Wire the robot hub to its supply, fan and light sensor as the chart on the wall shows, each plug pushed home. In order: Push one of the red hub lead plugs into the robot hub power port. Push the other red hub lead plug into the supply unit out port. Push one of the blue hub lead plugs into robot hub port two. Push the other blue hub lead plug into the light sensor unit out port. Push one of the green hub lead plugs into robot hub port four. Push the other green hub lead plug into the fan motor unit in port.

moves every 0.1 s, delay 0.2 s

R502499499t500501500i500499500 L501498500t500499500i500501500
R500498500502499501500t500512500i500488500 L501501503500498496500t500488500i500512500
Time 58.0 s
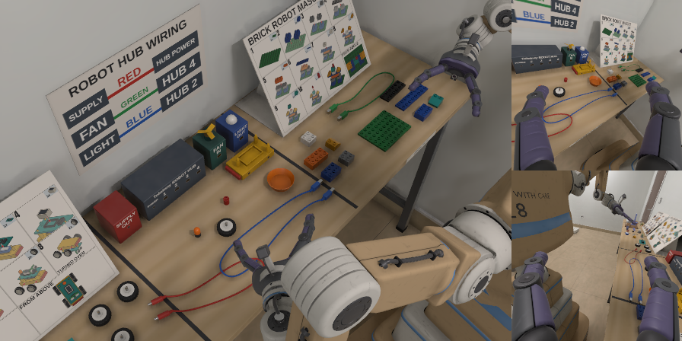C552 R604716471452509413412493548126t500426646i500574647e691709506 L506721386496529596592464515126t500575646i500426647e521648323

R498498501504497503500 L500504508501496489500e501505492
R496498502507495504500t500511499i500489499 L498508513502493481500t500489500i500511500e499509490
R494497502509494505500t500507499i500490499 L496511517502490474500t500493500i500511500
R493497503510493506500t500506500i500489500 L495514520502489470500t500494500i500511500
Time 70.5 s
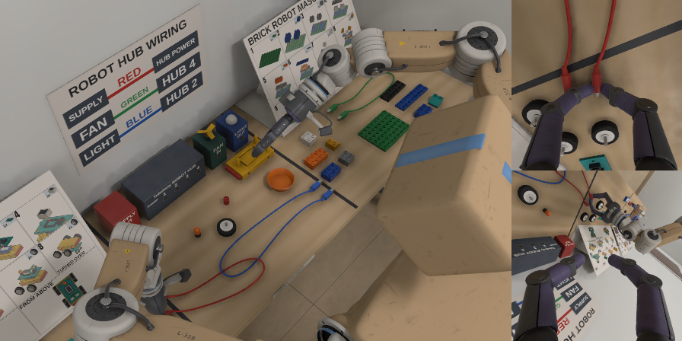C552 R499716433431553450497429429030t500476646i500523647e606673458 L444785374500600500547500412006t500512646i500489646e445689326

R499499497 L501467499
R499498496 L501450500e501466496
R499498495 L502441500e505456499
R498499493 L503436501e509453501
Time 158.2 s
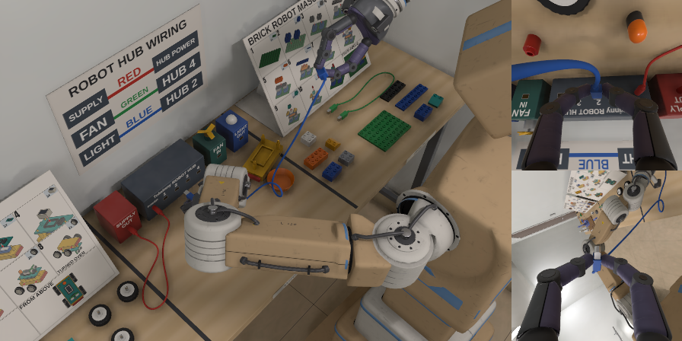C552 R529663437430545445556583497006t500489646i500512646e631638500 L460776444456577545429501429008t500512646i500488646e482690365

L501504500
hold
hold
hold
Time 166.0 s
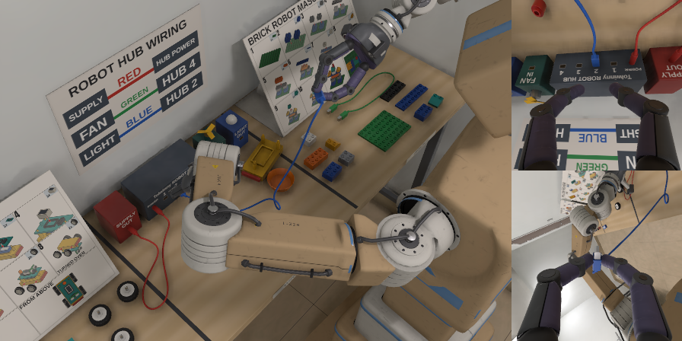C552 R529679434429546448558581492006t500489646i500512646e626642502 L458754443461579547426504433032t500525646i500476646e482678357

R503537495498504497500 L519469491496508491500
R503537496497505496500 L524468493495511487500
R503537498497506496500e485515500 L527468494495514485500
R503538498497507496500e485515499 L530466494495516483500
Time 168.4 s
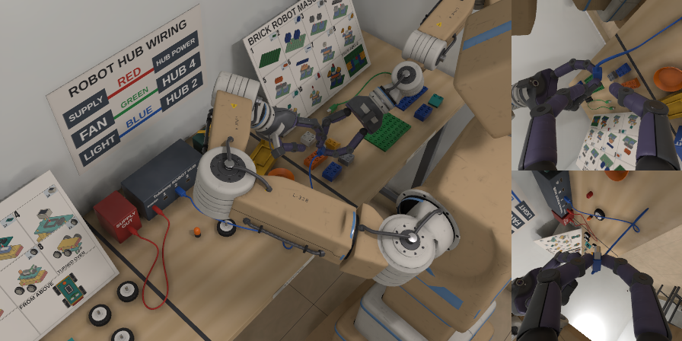C552 R537737454424555465565561456006t500489646i500512646e624672517 L528729451568571519428570495032t500525646i500476646e486673379

hold
L501499499
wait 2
L501499499
hold
L502500499t500496500i500503500
L505502499500501500500t500494499i500508498
L507505499501502500500t500497500i500503500
L509507499t500494498i500510497
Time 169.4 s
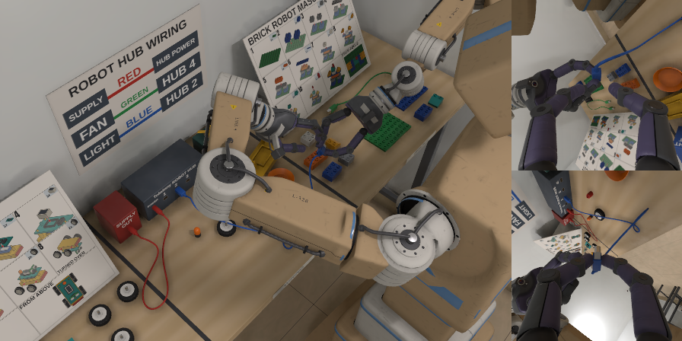C552 R537737454424555465565561456006t500489646i500512646e624672517 L528730451568571519429570496026t500522646i500478646e486673379

L511508498501501499500t500500501i500499500
L511508498t500501501i500498501
L510507498
L508506498
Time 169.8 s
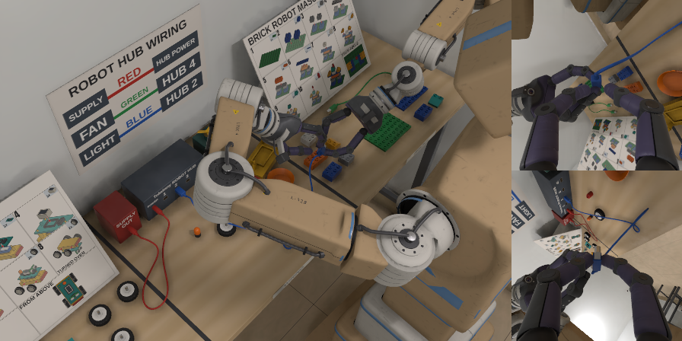C552 R537737454424555465565561456006t500489646i500512646e624672517 L532734450569570519429570498021t500519646i500482645e486677379

L507504498t500501500
hold
hold
hold
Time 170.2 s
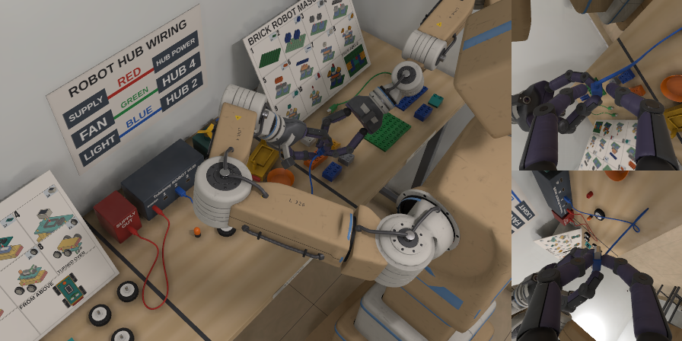C552 R537737454424555465565561456006t500489646i500512646e624672517 L534736450569570519429570498024t500521646i500480646e485678379

Lt500495500i500505500
hold
Lt500495500
Lt500495500i500505500
Lt500495500i500505500
Lt500497500i500505500
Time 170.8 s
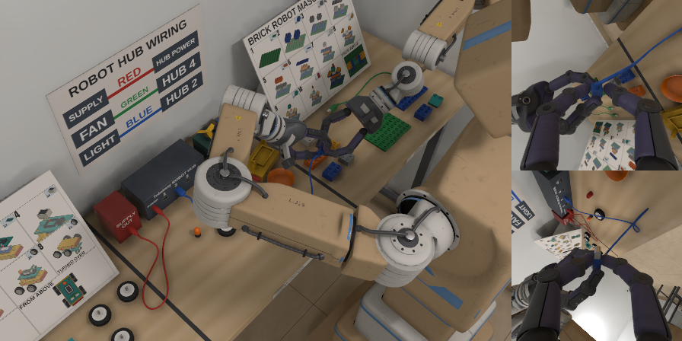C552 R537737454424555465565561456006t500489646i500512646e624672517 L534736450569570519429571498015t500516646i500484646e485678379

Lt500495498i500507497
Lt500485493i500521490
Lt500477487i500532481
Lt500475486i500534479
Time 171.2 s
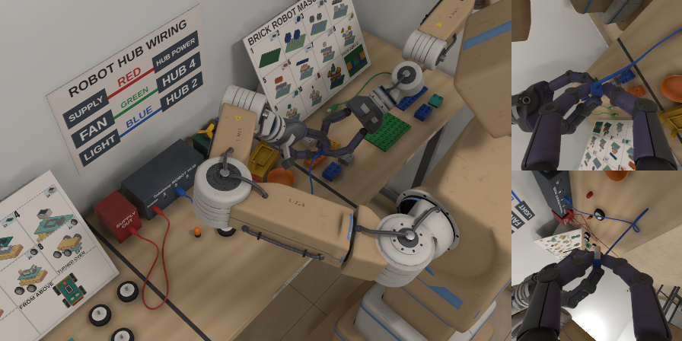C552 R537737454424555465565561456006t500489646i500512646e624672517 L534736450569570519429571498011t500514647i500486647e485678379

Lt500475486i500535478
Lt500476487i500535479
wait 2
Rt500505498i500491496
Rt500501500i500499500
Rt500498500i500502500
Rt500496500i500504500
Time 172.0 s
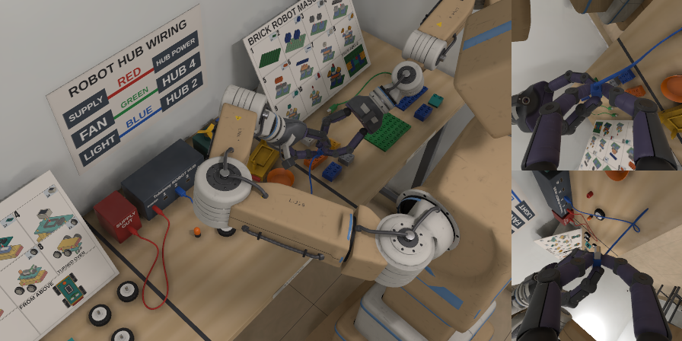C552 R537737454424555465565561456007t500488646i500512646e624672517 L534736450569570519429571498008t500512645i500487646e485678379

Rt500489500i500510500
Rt500489500i500510500
Rt500493500i500507500
hold
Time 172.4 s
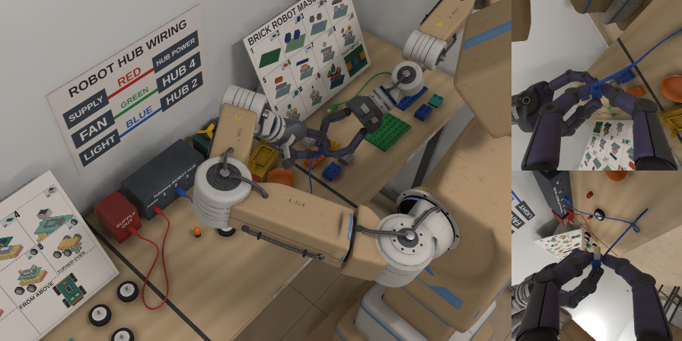C552 R537737454424555465565561456025t500479646i500520646e624672517 L534736450569570519429571498008t500512645i500487646e485678379

hold
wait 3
R504496501
R510492504
R515489506 L500500501
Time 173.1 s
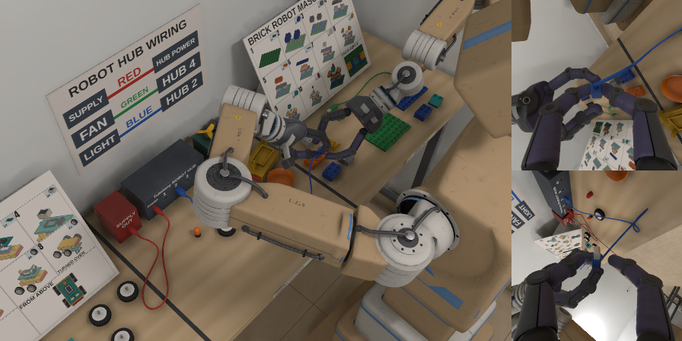C552 R538737454424555465565561456030t500476646i500523646e624672517 L534736450569570519429571498008t500512645i500487646e485678379

R518488508 L497503504
R516489508 L492507510499495507500
R512492507 L487511517498485518500
R508496505 L483514521498479526500
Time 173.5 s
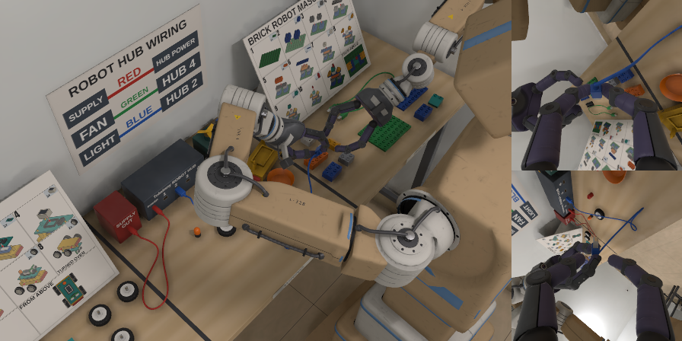C552 R544732457424555465565561456030t500476646i500523646e632669519 L532738452566572520427568496008t500512645i500487646e486678381

R505498505 L479517524499477527500
R504499504 L477520527500475527500
R504500504 L476521528501475527500e516493532
R504500504 L477520529503475527500e521495538
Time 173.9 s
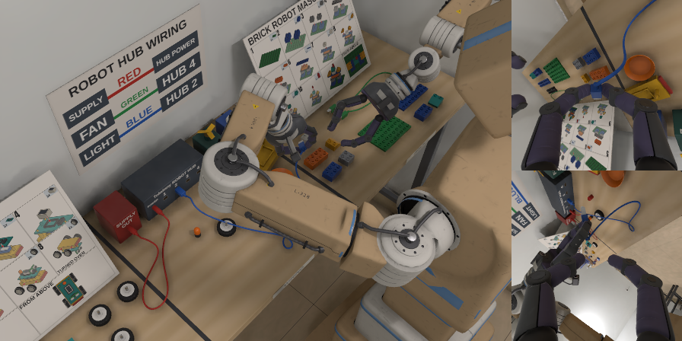C552 R546731459424555465565561456030t500476646i500523646e635669521 L522746462528590533413538469008t500512645i500487646e489675387

R504499504 L477520528505475527500e527498543
R504499504 L477522528507475527500
R503499504 L476524528509475527500
R503500503 L476528527508480522500
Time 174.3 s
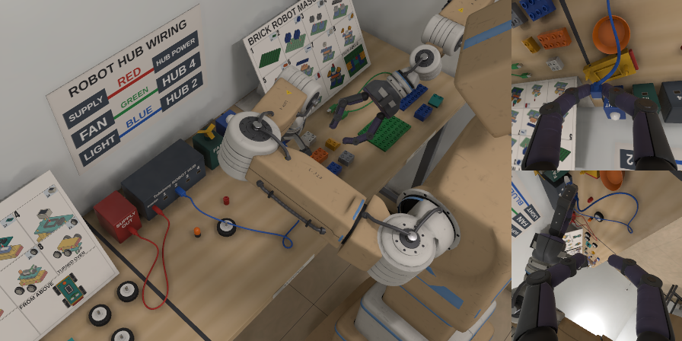C552 R548732461424555464565561456030t500476646i500523646e638669522 L511756475481589540420510440008t500512645i500487646e500674404

R503499503 L477531525505489513500
R503499502 L480532519
R501499501 L486530511
L491526505
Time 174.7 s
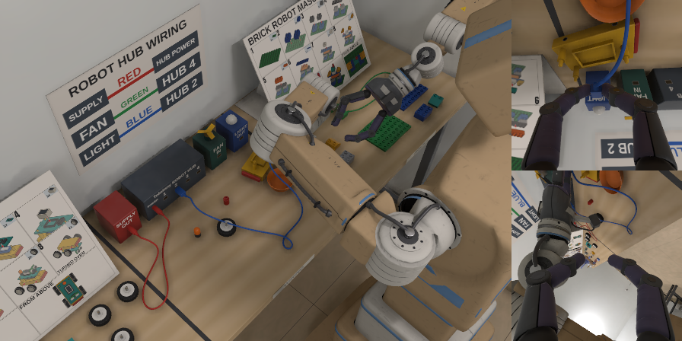C552 R549732463424555464565561456030t500476646i500523646e640670522 L501768486456581540432499427008t500512645i500487646e511685416

R501499499 L496519501
L499511499
L501505499
hold
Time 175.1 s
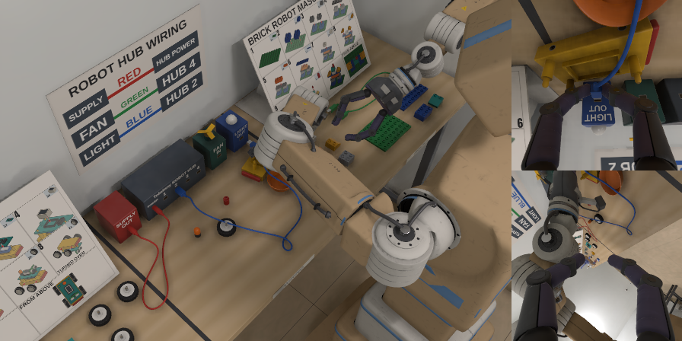C552 R549732464424555464565561456030t500476646i500523646e641670522 L499777488456580541432500427008t500512645i500487646e512692416

hold
L500499498
hold
hold
R499499498
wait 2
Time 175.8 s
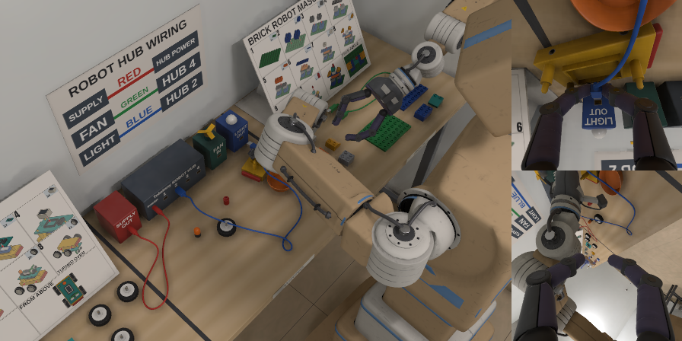C552 R549732464424555464565561456030t500476646i500523646e641670522 L499778488456580541432500427008t500512645i500487646e512692416

hold
L498499500500501500500
L495498502500502499500
L492497504
R500498498 L491497505501502499500
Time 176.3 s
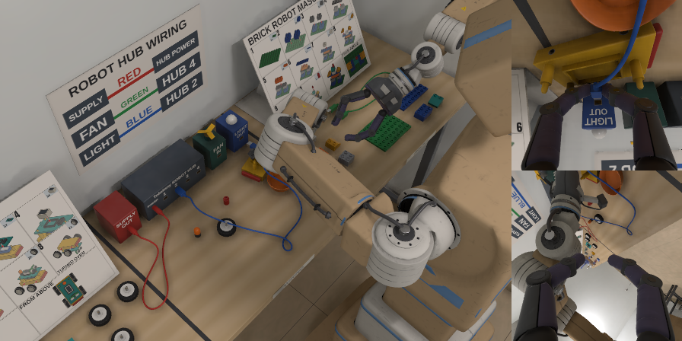C552 R549732463424555464565561456030t500476646i500523646e640670522 L498778488456580541431500427008t500512645i500487646e511692416

L493498505
L495498503
L496498503
L496498503
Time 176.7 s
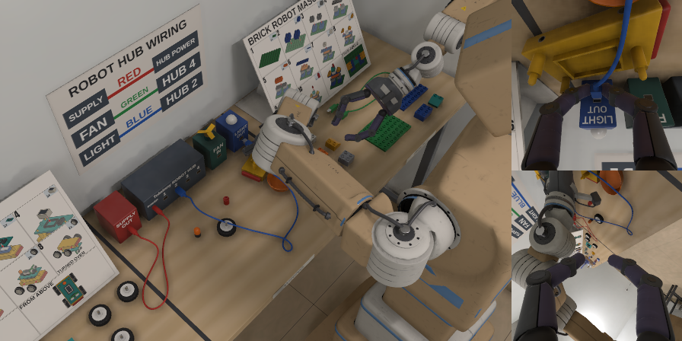C552 R549732463424555464565561456030t500476646i500523646e640670522 L495777491458580542430501429008t500512645i500487646e511692416

L497499502
L497499501
L498498501500500500500
Li500536478
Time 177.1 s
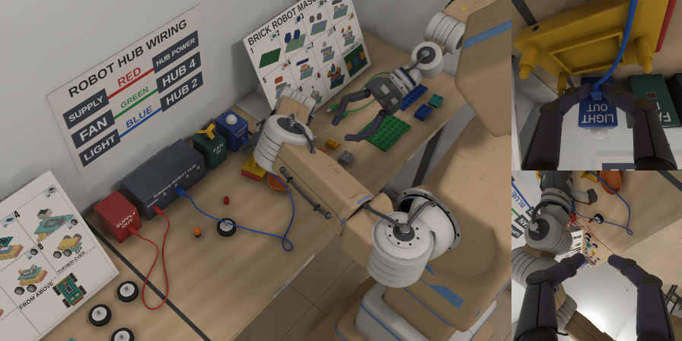C552 R549732463424555464565561456030t500476646i500523646e640670522 L494777492459580543430501429008t500512645i500487646e512693416

hold
hold
L497498501
L495498503
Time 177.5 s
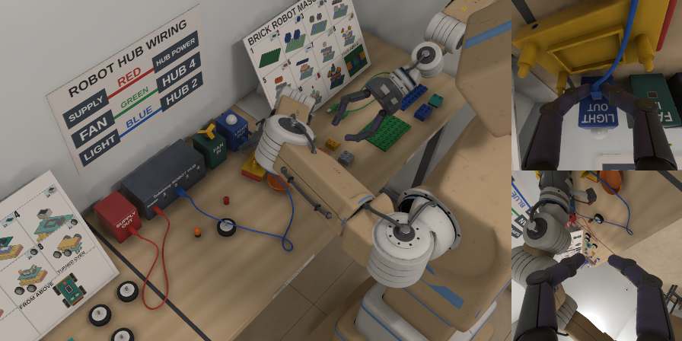C552 R549732463424555464565561456030t500476646i500523646e640670522 L494777493459581542429501429008t500512645i500487646e512693416

L494498503
L494497503
L493497504
L493497504
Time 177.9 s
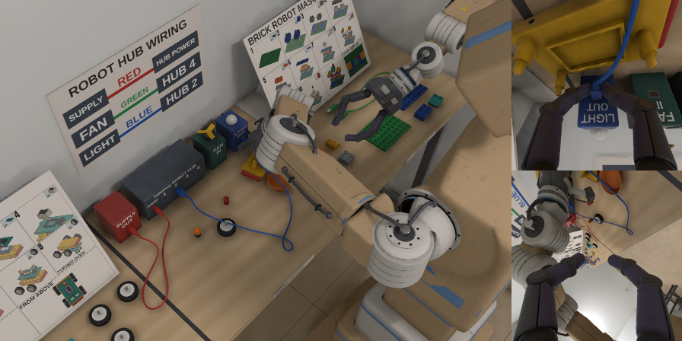C552 R549732463424555464565561456030t500476646i500523646e640670522 L493777493459581542429501429008t500512645i500487646e513693417

hold
hold
L496497501
hold
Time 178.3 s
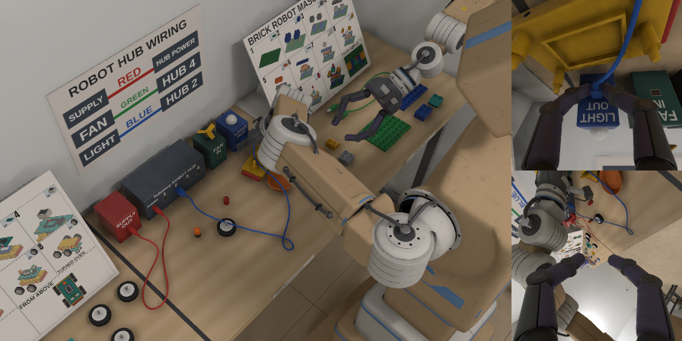C552 R549732463424555464565561456030t500476646i500523646e640670522 L492777494459581542429501429008t500512645i500487646e513694417

hold
L498497500
L499497498
L500497497e501496501
L501497497
hold
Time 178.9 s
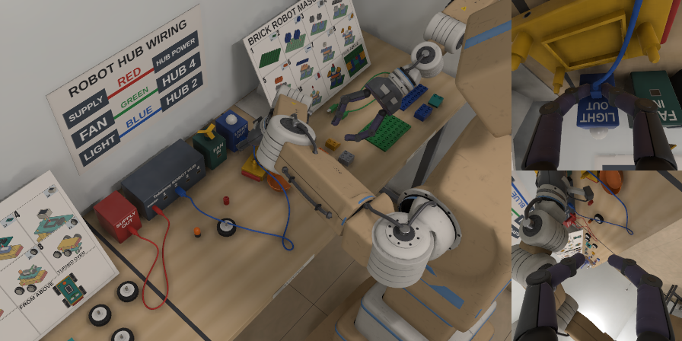C552 R549732464424555464565561456030t500476646i500523646e640670522 L492777494459581542429501429008t500512645i500487646e513693417

L501498497
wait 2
Lt500488495i500520491
Lt500499500i500501500
Lt500502500i500498500
L501498497t500504500i500496500
Lt500509499i500492499
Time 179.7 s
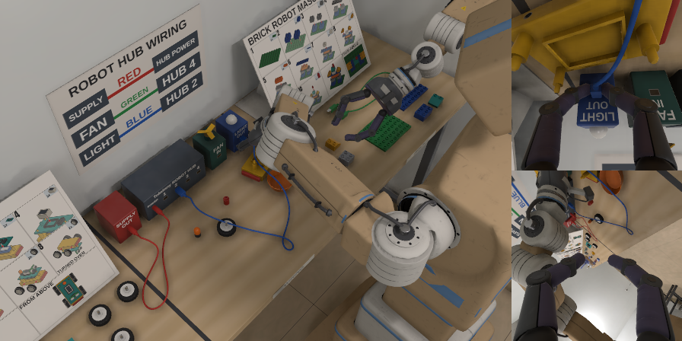C552 R549732463424555464565561456030t500476646i500523646e640670522 L492777494458580543430501429012t500514646i500485647e513692417

Lt500509500i500491499
Li500494500
hold
hold
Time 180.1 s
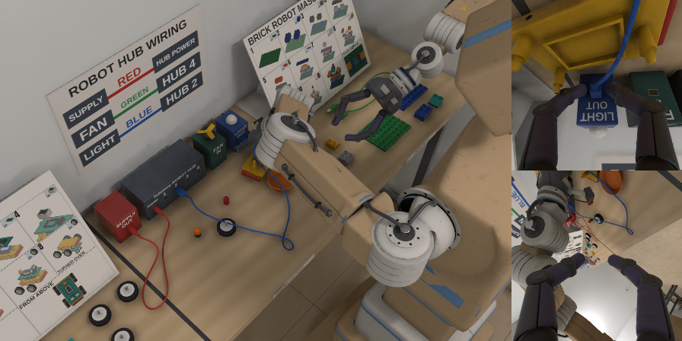C552 R549732463424555464565561456030t500476646i500523646e640670522 L492777493459580542430501429029t500523646i500477646e513692417

hold
L501494498i500501500
L501488497
R501499499 L502481496
R501499501 L505475496
R503501508501501498500 L511472495502500498500
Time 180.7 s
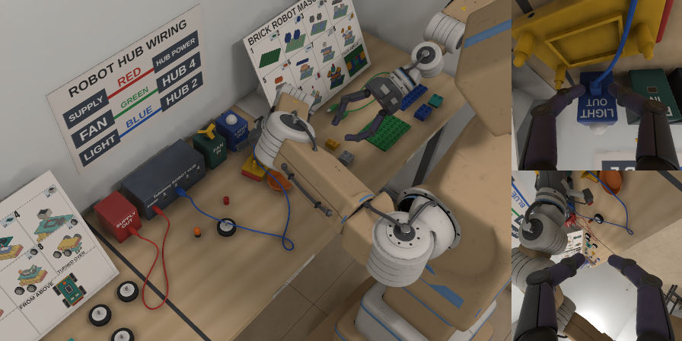C552 R549732463424555464565561456030t500476646i500523646e640670522 L492774493459580543429501429030t500523646i500477646e511689416

R506502519504502495500e508489498 L521473495505502496500
R509504532507503491500e511481496 L532476496508504492500
R512506543509504487500e512477495 L542479497512507489500
R515507550511505484500 L549480497514508487500
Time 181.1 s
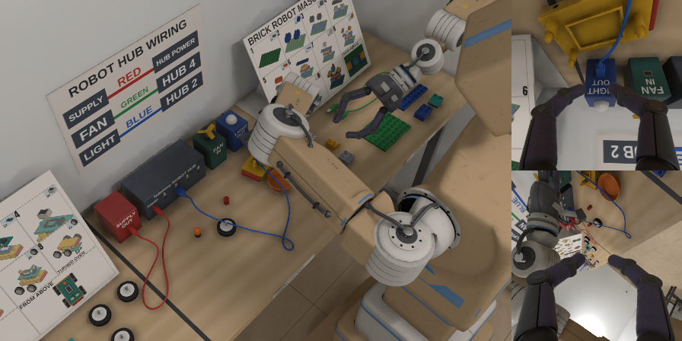C552 R551733469426560468567560457030t500476646i500523646e644666522 L499763492462580547428507431029t500523646i500477646e507682412

R516508554511505483500 L551481497514508486500
R514507549510504485500 L547484498513507487500e488502487
R511505540509504488500 L539487499510506489500
R508503526506503491500 L526491499506504493500
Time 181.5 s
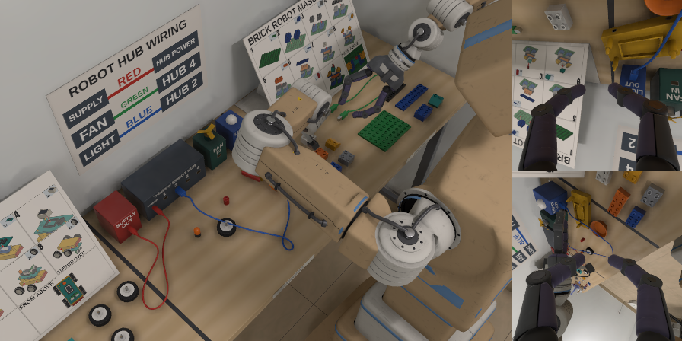C552 R558737491440578481577550460030t500476646i500523646e648659520 L519755491483574565425533442029t500523646i500477646e500681405

R504501511 L512495499503502496500
hold
R499499498501500500500
hold
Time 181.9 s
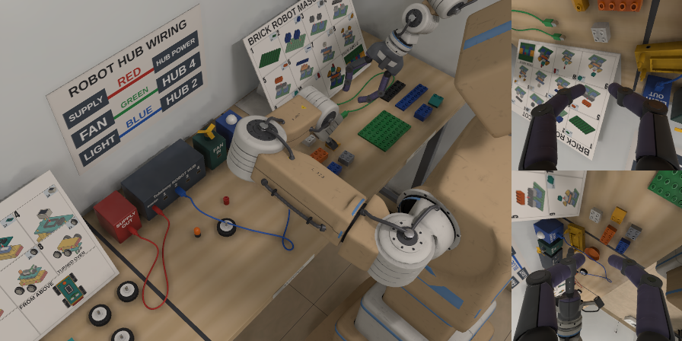C552 R561739501448584488580544460030t500476646i500523646e648657519 L528753491492570571426543448029t500523646i500477646e499682404

hold
hold
R501498499 L500498498
hold
hold
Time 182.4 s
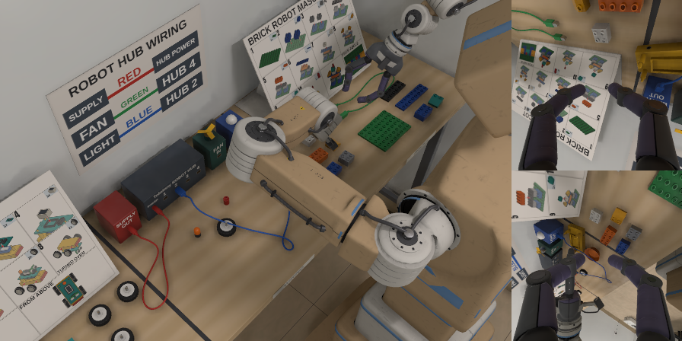C552 R560739501448584489580544460030t500476646i500523646e647657519 L528753491492570571426544448029t500523646i500477646e499682404

hold
B503496504
B510486515
B519475527
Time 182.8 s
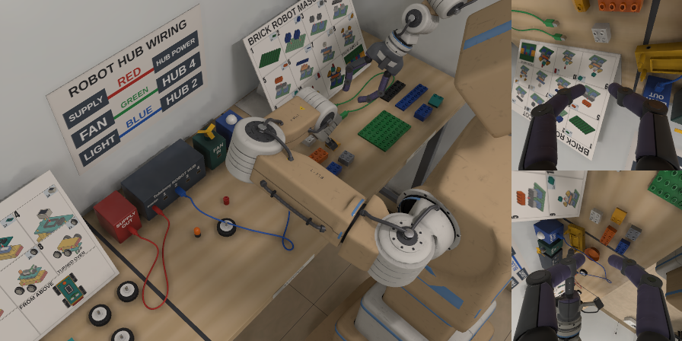C552 R560739501448584489580545461030t500476646i500523646e647657519 L528752491492570571426544448029t500523646i500477646e499682404

B524469534
R501500502 B523470533
B515480523
hold
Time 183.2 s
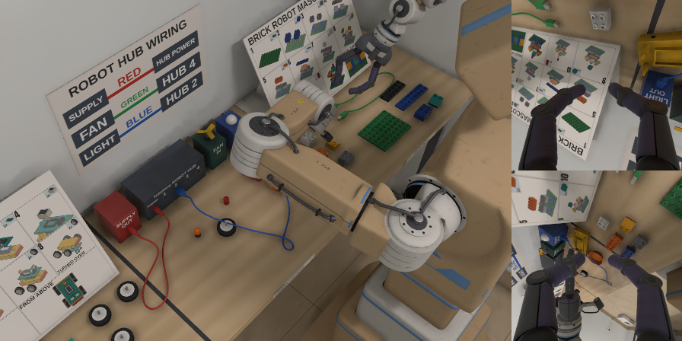C552 R554740511449584484584544467030t500476646i500523646e639657536 L523753499486571569431543442029t500523646i500477646e501682408

hold
hold
hold
hold
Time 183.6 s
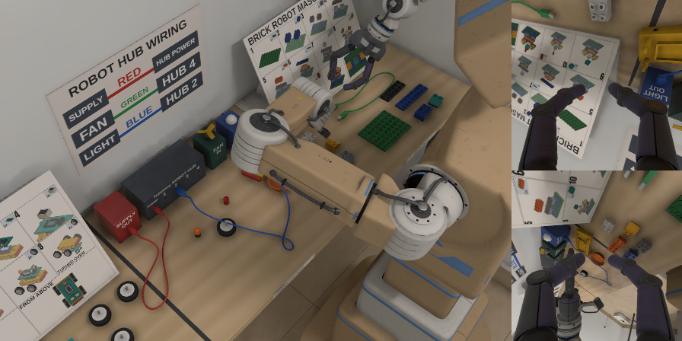C552 R552739511449584483584545470030t500476646i500523646e637656539 L521752498484570570432544441029t500523646i500477646e501682409

hold
hold
hold
R502505502501504494500 L505494498505500496500
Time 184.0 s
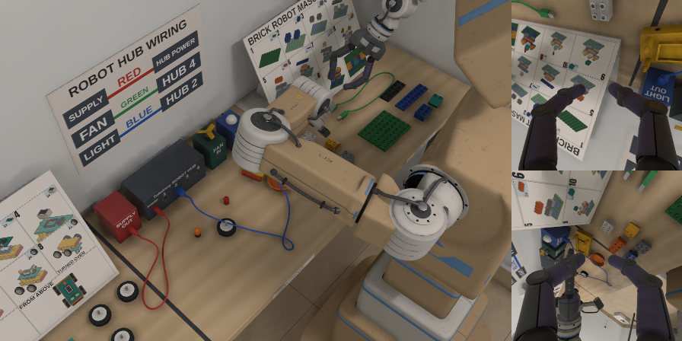C552 R552739512449584483584544469030t500476646i500523646e637657539 L522753499485570569432544441029t500523646i500477646e501682409

R503512506502509486500 L510489498511501491500
R504519509503514480500 L513485496515502486500
R505523511505518476500 L516481495519503483500
R506526513507521474500 L518479496521504480500
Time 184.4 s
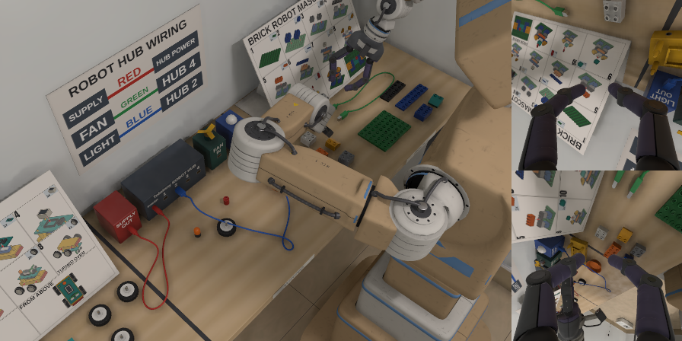C552 R554744515462592489586531460030t500476646i500523646e629655535 L525749499493563578437558448029t500523646i500477646e497686402

R507528513509521474500e444515471 L518478497520505479500e489532467
R506529512510521475500e444525467 L517480497519506479500e495531471
R506530510511519478500e447534466 L516482498518506481500e499531477
R506532507508513486500e463536478 L513485498513504488500
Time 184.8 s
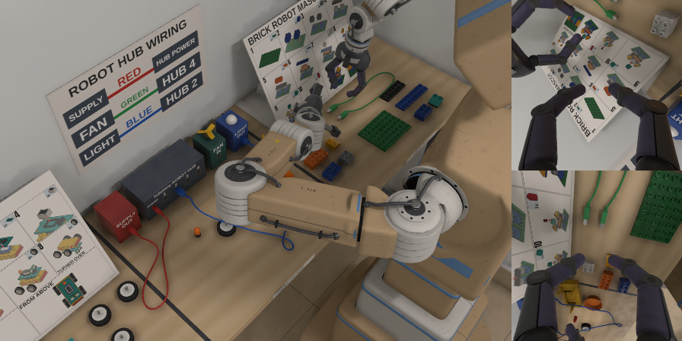C552 R557757521498600505577505437030t500476646i500523646e607660524 L533740498513539591456585470029t500523646i500477646e492698389

R506533505 L510489498506502495500
R506529505 L508493500
R504522503e496522503 L505495501
R502513501e497517502
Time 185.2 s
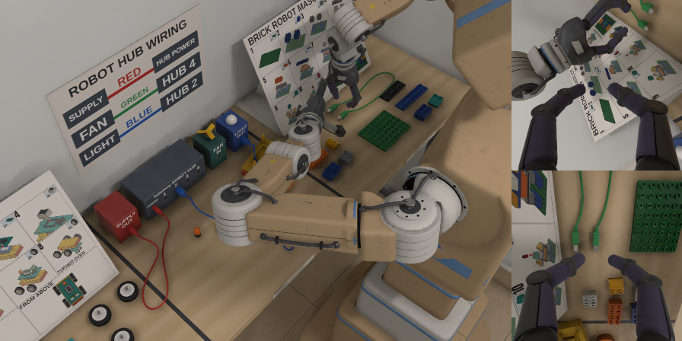C552 R559770524512599511570500428030t500476646i500523646e598671520 L537736498520527594466592481029t500523646i500477646e492703385

L501498499
hold
hold
hold
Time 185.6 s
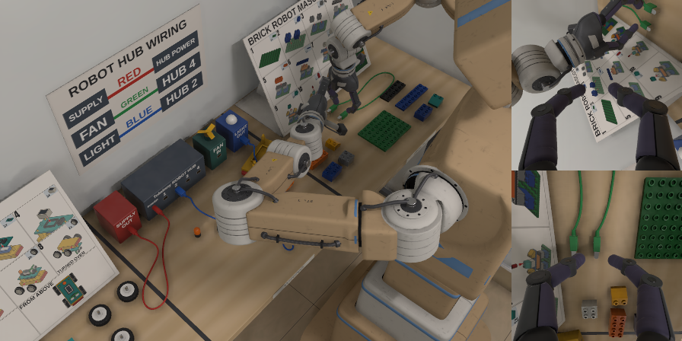C552 R559774524511599511570500429030t500476646i500523646e598675521 L537735498520527594466592481029t500523646i500477646e492703385

hold
hold
R502499500 L502499500
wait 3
R502502501500500499500t500503499i500497499
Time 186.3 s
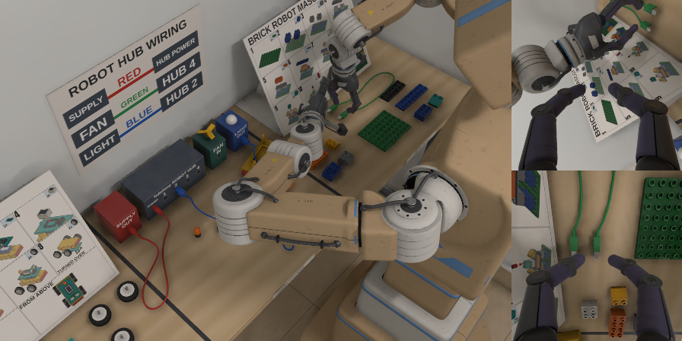C552 R560774524511599512570500429030t500476646i500523646e598675521 L537735498520527594466592481029t500523646i500477646e492703386

R503507501500499499500t500509497i500488496
R503512501t500503499i500495499
R503514501t500508497i500487496
R503514501t500500501i500500501
R502514501t500497502i500505502e499519502
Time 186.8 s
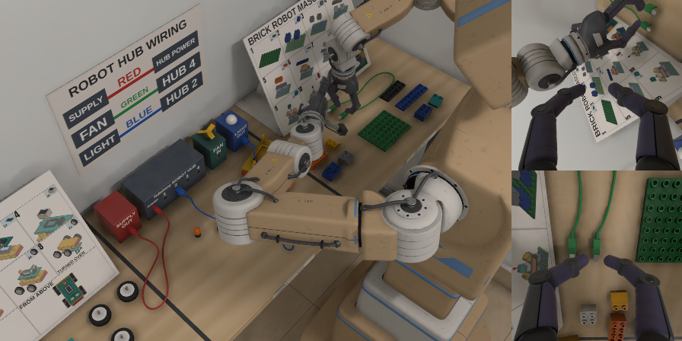C552 R560777525512599511571499429017t500482644i500516644e597679521 L537735498520527594466592481029t500523646i500477646e492703386

R501512500
R502510500i500506502
R502505499 L501498500
hold
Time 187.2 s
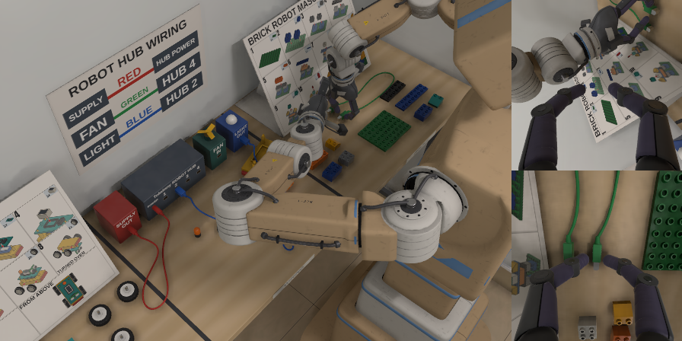C552 R560784525512599511571499429022t500480646i500518646e597684522 L537735498520527594466592481029t500523646i500477646e492703386

hold
hold
Rt500505500i500495500
hold
Rt500505500
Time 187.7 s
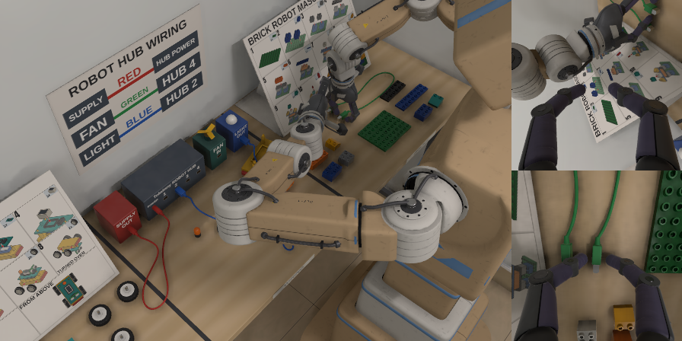C552 R560784525512599512571500429023t500480646i500519646e597685522 L537735498520527594466592481029t500523646i500477646e492703386

Rt500505500i500495500
Rt500505500i500495500
Rt500505500
Rt500503500i500498500
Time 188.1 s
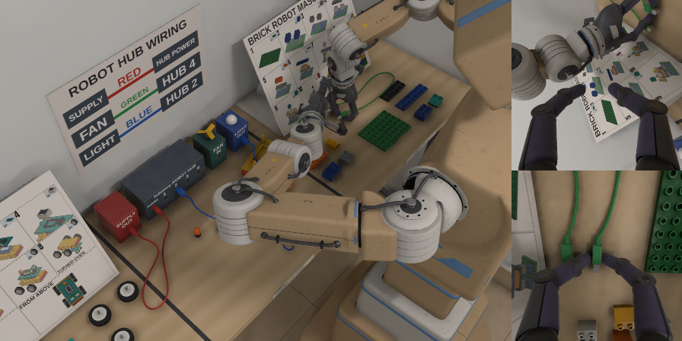C552 R560784525512599512571500429012t500485646i500514646e597685522 L537735498520527594466592481029t500523646i500477646e492703386

Rt500509496i500487494
Rt500518491i500473486
Rt500525486i500464478
Rt500523487i500466479
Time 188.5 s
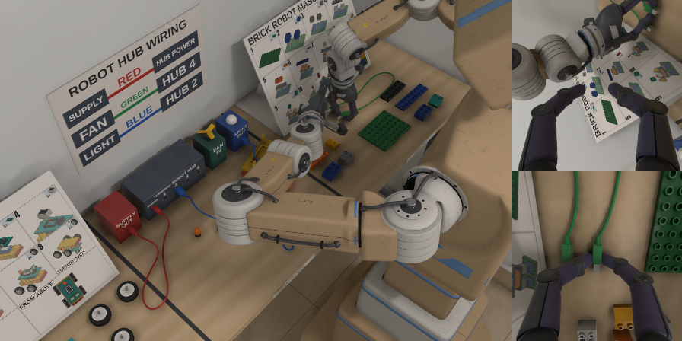C552 R561784525512599512571500429007t500488646i500512646e597685522 L537735498520527594466592481029t500523646i500477646e492703386

Rt500522488i500468481
R501499500t500515493i500476488
Rt500510496i500483493
hold
